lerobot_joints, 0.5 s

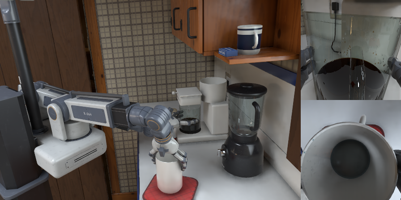R joints 85 95 54 21 -101 -14, 178 -608 126, 34 14 -93, 37 -93 0, 92, tips 0 -58 145, 12 50 147, -12 52 147. L joints -59 73 206 76 45 22, 597 -405 110, 96 -26 -5, -26 -97 0, 107, tips 0 64 146, 12 -60 147, -12 -60 147. Torso joints 710. Camera -459 -1142 686, 68 65 -34, 67 -74 -7
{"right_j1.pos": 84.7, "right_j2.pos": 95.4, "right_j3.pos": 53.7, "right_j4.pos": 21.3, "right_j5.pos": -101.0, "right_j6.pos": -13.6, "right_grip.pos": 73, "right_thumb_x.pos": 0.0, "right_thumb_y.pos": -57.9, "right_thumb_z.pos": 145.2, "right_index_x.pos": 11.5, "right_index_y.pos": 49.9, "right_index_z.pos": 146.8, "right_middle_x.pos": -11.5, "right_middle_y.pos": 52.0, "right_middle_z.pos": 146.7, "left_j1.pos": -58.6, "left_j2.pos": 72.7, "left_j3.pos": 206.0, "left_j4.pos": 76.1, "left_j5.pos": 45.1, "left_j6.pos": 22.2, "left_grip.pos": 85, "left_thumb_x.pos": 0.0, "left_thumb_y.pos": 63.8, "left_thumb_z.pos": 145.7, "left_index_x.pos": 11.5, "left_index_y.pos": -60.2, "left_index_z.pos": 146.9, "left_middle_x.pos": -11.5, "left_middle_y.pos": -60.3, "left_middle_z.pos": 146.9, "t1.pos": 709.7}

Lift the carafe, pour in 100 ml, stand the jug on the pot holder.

{"right_j1.pos": 84.8, "right_j2.pos": 94.0, "right_j3.pos": 52.5, "right_j4.pos": 21.2, "right_j5.pos": -99.6, "right_j6.pos": -14.2, "right_grip.pos": 61, "right_thumb_x.pos": 0.0, "right_thumb_y.pos": -25.0, "right_thumb_z.pos": 143.5, "right_index_x.pos": 11.5, "right_index_y.pos": 24.0, "right_index_z.pos": 144.7, "right_middle_x.pos": -11.5, "right_middle_y.pos": 25.1, "right_middle_z.pos": 144.7, "left_j1.pos": -58.6, "left_j2.pos": 72.7, "left_j3.pos": 205.6, "left_j4.pos": 76.0, "left_j5.pos": 45.2, "left_j6.pos": 22.3, "left_grip.pos": 73, "left_thumb_x.pos": 0.0, "left_thumb_y.pos": 33.9, "left_thumb_z.pos": 146.9, "left_index_x.pos": 11.5, "left_index_y.pos": -35.4, "left_index_z.pos": 147.9, "left_middle_x.pos": -11.5, "left_middle_y.pos": -34.5, "left_middle_z.pos": 147.9, "t1.pos": 710.0}
